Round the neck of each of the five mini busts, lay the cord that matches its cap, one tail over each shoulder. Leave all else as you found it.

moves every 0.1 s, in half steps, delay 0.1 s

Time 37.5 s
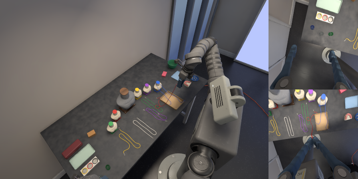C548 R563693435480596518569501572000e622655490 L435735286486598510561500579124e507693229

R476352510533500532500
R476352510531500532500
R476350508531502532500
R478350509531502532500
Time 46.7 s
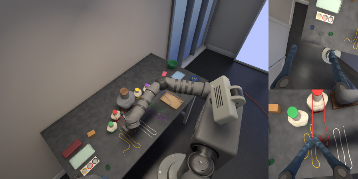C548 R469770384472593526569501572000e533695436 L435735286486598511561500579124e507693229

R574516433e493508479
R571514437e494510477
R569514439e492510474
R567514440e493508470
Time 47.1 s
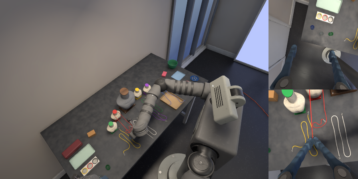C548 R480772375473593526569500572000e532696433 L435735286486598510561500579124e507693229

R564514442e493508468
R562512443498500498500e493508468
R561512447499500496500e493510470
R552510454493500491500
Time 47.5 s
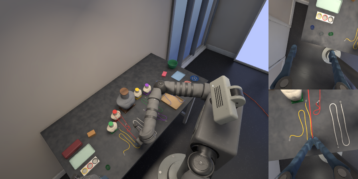C548 R490774366473593525569500572000e531697428 L435735286486598510561500579124e507693229

R545508461490500486500
R538508466487500482500
R534508469485500481500
R522512479490500488500
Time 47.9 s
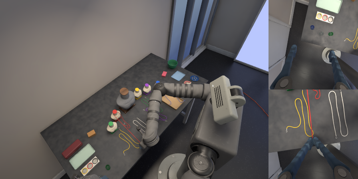C548 R497775360481596520569499572000e531700427 L435735286486598510561500579124e507693229

R509518493496500497500
R497520504503500505500
R490518511507500509500
R490510511507500509500
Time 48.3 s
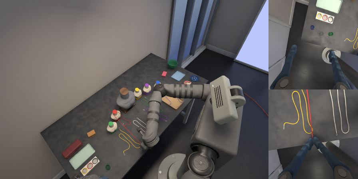C548 R497778359481596519569499572000e531702426 L435735286486598510561500579124e507693229

hold
hold
hold
hold
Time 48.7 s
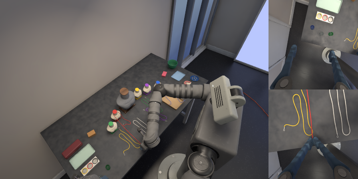C548 R497779360479595521569500572000e531702426 L435735286486598510561500579124e507693229

hold
hold
hold
hold
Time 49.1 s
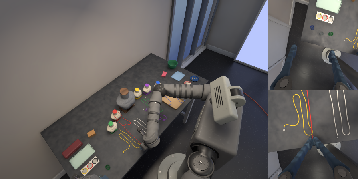C548 R497779360479595521569500572000e531702426 L435735286486598510561500579124e507693229

hold
hold
hold
hold
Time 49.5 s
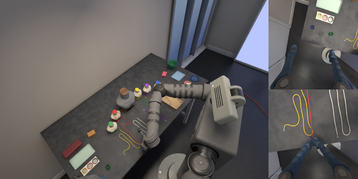C548 R497779360479595521569500572000e531702426 L435735286486598510561500579124e507693229

hold
hold
hold
hold
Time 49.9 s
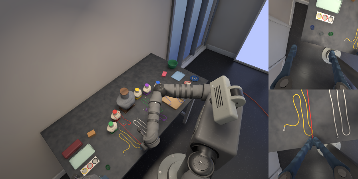C548 R497779360479595521569500572000e531702426 L435735286486598510561500579124e507693229

hold
hold
hold
hold
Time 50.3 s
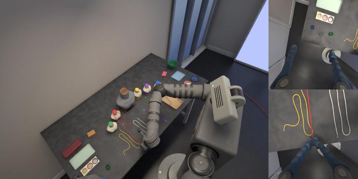C548 R497779360479595521569500572000e531702426 L435735286486598510561500579124e507693229

hold
hold
hold
hold
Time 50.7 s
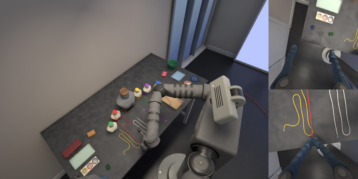C548 R497779360479595521569500572000e531702426 L435735286486598510561500579124e507693229

hold
hold
hold
hold
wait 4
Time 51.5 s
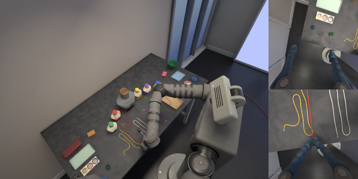C548 R497779360479595521569500572000e531702426 L435735286486598510561500579124e507693229

hold
hold
hold
hold
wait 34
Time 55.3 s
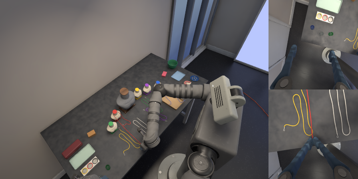C548 R497779360479595521569500572000e531702426 L435735286486598510561500579124e507693229

hold
hold
R500502500500500500516
hold
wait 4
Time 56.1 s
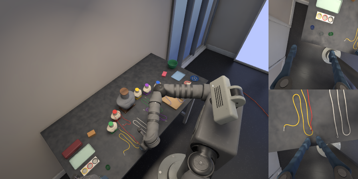C548 R497779360479595521569500572022e531702426 L435735286486598510561500579124e507693229

R500494500
R500474500498500498500
R500448500497500495500e500476510
R500428500495500495500
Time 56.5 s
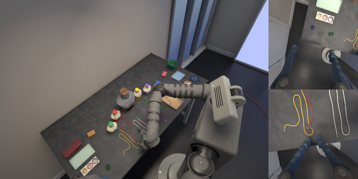C548 R497775360479596520569500572022e531700427 L435735286486598510561500579124e507693229

R500422500495500495500
R500442500
hold
hold
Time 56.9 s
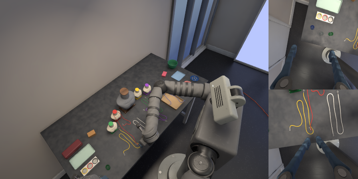C548 R497765360481597518569500572022e531695429 L435735286486598511561500579124e507693229

hold
hold
hold
R514498523494498497500
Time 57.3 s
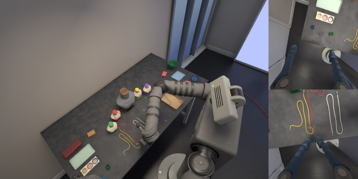C548 R497765360482597518569500572022e531694428 L435735286486598510561500579124e507693229

R533498548489496494500
R554498580483492491500e541522618
R567498598482488489500e559530644
R575498612480486488500e578532655
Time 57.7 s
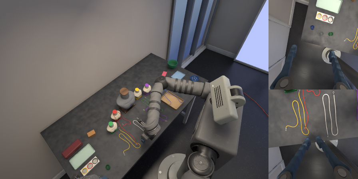C548 R504765370484598510566503575022e536697444 L435735286486598511561500579124e507693229

R580496617478486486500e594530656
R582498619478486486500e610530652
R582498619478486486500e624528644
R582504619476486484500e638530634
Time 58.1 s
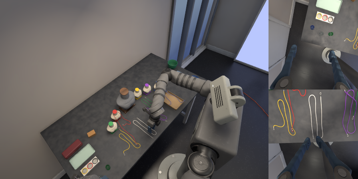C548 R518764392491599495560509580022e553702469 L435735286486598511561500579124e507693229

R580514617476486484500
R575532610478486486500
R567550598480488488500
R554558578486490489500
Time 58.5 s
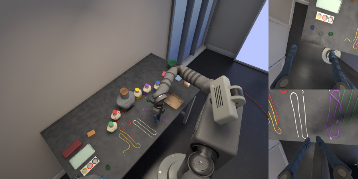C548 R529768407499599483555515582022e577707487 L435735286486598511561500579124e507693229

R539558555489494492500
R523542532495496495500
hold
hold
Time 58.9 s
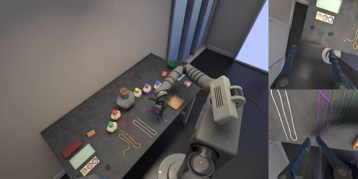C548 R534776415503598478553517583022e587711492 L435735286486598511561500579124e507693229

hold
hold
R513512492
R527526482
R538538476
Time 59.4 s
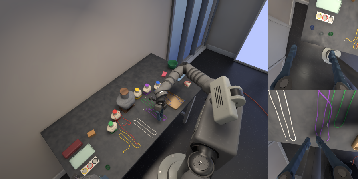C548 R535777414503598478553517583022e588712492 L435735286486598510561500579124e507693229

R536542478
R527540484
R515534492
R507522497
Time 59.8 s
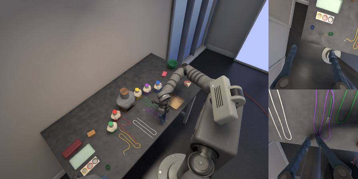C548 R540783411503598478553517583022e589716491 L435735286486598511561500579124e507693229

R505512497
R512510488498506498500
R524510476498514498500
R539510460496524497500
